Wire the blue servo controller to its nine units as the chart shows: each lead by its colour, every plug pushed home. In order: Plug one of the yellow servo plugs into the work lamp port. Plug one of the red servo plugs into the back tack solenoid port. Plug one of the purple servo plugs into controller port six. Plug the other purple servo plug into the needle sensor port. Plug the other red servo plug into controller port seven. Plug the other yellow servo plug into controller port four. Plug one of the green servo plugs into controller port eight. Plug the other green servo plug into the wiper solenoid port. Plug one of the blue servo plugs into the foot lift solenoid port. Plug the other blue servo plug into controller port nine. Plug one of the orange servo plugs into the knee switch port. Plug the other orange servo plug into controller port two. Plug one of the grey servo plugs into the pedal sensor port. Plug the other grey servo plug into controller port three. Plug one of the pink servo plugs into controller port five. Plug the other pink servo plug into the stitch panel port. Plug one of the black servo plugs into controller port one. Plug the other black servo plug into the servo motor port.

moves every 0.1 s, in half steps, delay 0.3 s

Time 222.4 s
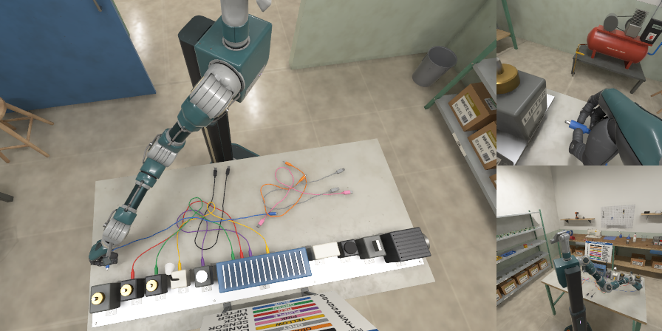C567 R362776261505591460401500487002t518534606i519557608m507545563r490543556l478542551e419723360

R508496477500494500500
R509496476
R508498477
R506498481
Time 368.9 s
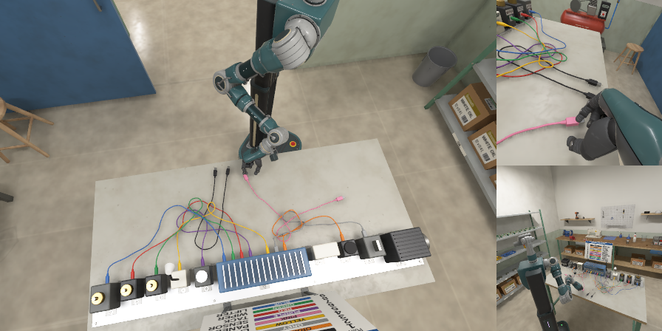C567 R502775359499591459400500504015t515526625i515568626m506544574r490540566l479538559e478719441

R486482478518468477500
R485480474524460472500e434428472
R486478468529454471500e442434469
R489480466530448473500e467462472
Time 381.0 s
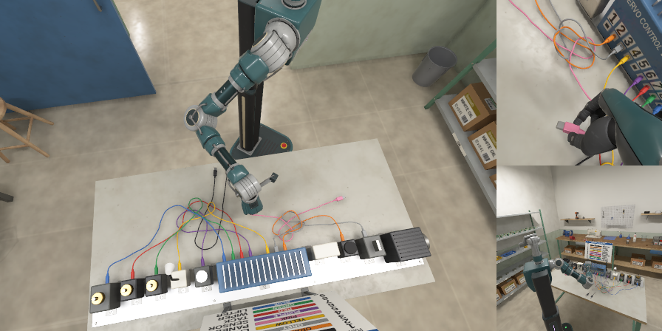C567 R502760325480584551537555425005t516532625i517559625m507545563r490543556l478542551e455708387

R499506468493554498500t503510497
R499508471492554496500
R500510473488556494500
R501512474485556496500
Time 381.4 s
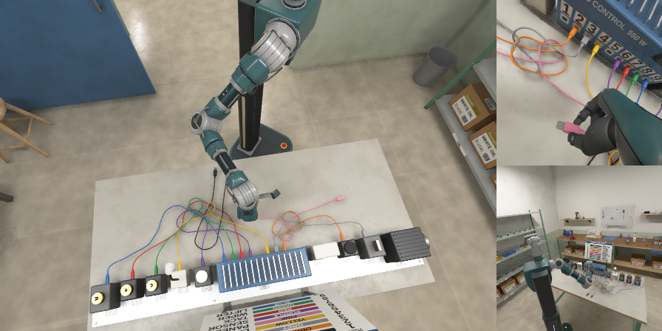C567 R503760317502584554506554416005t516532625i517559625m507545563r490543556l478542551e460712384

R502512476483554498500
R502510476483554498500t500510497
R502510476482554499500
R503508478478554501500
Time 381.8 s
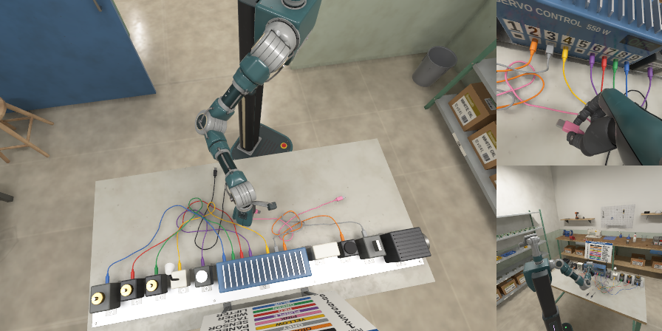C567 R503763311524588541473547416005t518533625i517559625m507545563r490543556l478542551e464717387

R505508479478552504500t500511497i501489496
R507506480478552504500
R507504480476552505500t500510497
R507502480474550509500
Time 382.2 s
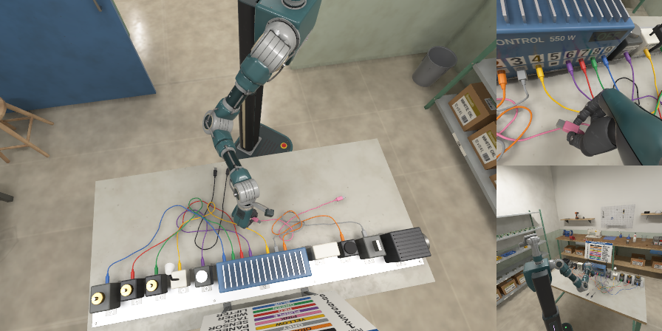C567 R504765305536592516442536426005t518533625i516559625m507545563r490543556l478542551e469724392

R507504480475548513500i502490497
R510502480475548513500t500512496i502488496e547520493
R512502479476544515500t500511497i502489496
R509504478479538515500t499510498i501490497
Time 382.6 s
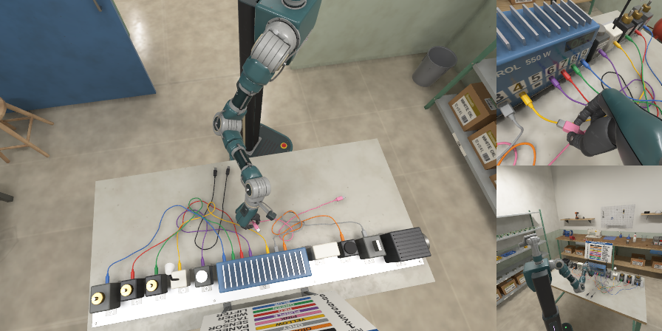C567 R505766299532594488418521447005t518532625i516558625m507545563r490543556l478542551e478730395

R509508476484532515500
R509512476488524511500t500510497
R508516477493514508500
R503518480497506502500
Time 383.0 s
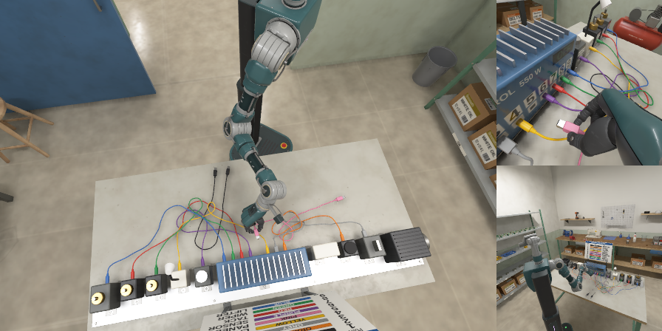C567 R506767293515592465404506472005t517532625i516559625m507545563r490543556l478542551e488734393

R500510490
hold
hold
hold
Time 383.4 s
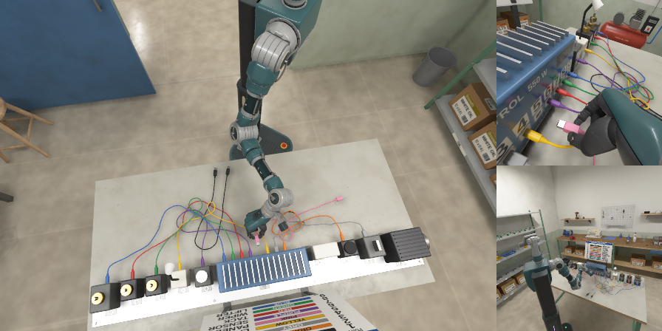C567 R507771288508591460402501481005t517533625i516559626m507545562r490543556l478542551e495735389

R500500503
hold
R498500504
R498498504
hold
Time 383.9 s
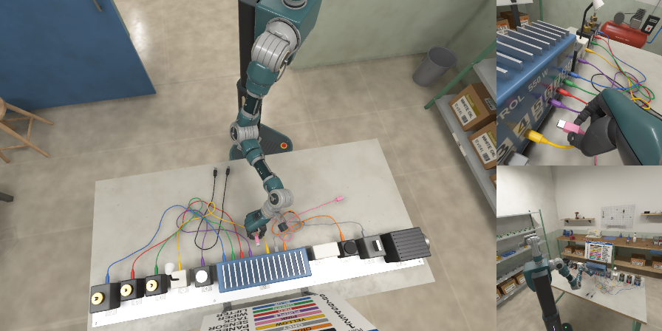C567 R507771288508591460402501481005t517533625i516559626m507545562r490543556l478542551e495735389

hold
Rt500509498i502489496
R500498497500502500500
R502498489500504500500
R506498481498506501500
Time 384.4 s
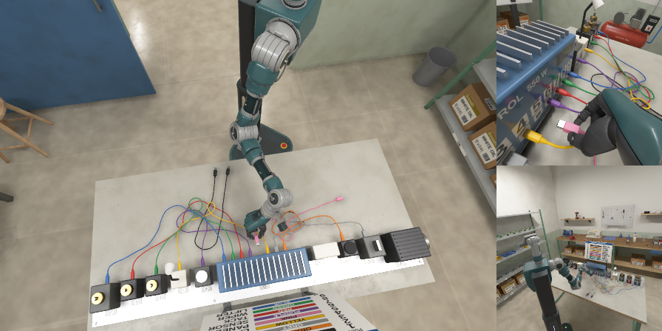C567 R507771288508591460402501481005t517533625i516559626m507545562r490543556l478542551e495735389

R507500475498506501500
R507498472498506501500
R506498471
R505498476500504500500
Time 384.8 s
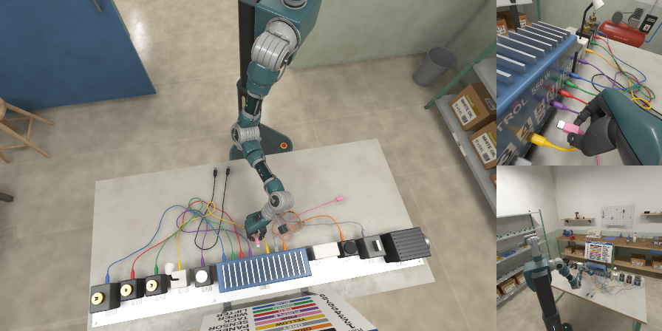C567 R507771286507591460401500483005t517531625i516558625m507545562r490543556l478542551e497734386

R504498485
R501496492
R501498494
R502498496
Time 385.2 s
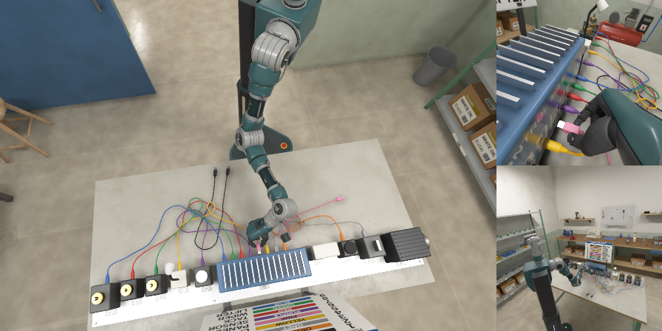C567 R509771279505591459401500487005t517531625i516558625m507545562r490543556l478542551e501733380

R502498496
hold
R502498499t501513496i502488496
Rt502515496i502486495
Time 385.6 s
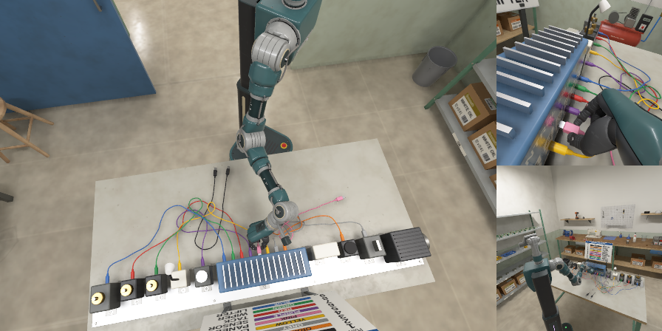C567 R509771278505591460401500487005t517532625i516558625m507545562r490543556l478542551e502732379

Rt502517495i503484494
Rt502518494i503482493
Rt503528489i505473487m500500501r499500501
Rt505538482i508464479
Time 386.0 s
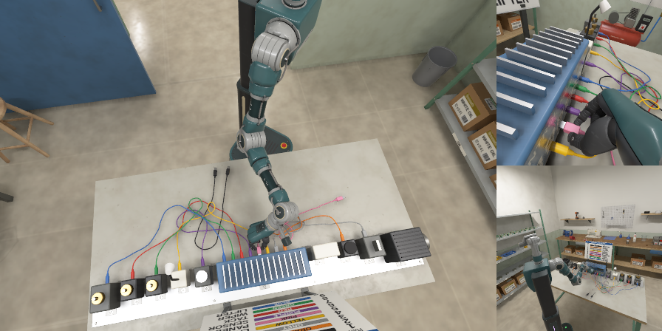C567 R509771277505591460401500487005t516532625i516558625m507545562r490543556l478542551e502732378

Rt505538481i508464478
Ri508463478r500501499
R502498499500504500500
R503498498500506500500m500500499
R502498496500508500500
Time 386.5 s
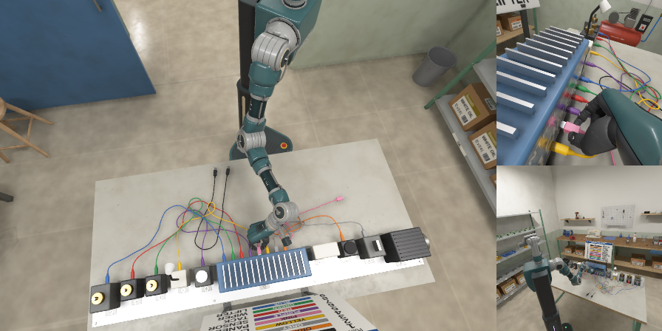C567 R509771277505591460401500487003t516533625i516558625m507545563r489543557l478542551e502732378

R502498496498510501500
R504498492498512501500
R506500491499516498500
R504498489499520498500
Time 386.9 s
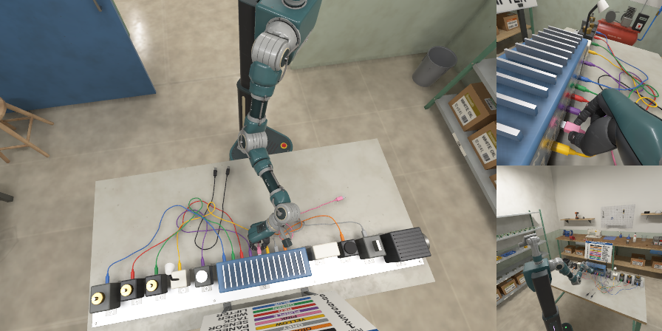C567 R510771277504592460400500491003t516534625i516558625m507545563r490543556l478542551e504732377

R506498488500522500500
R506498485498516501500
R505498484t509536482i508463478
R504498482497502500500
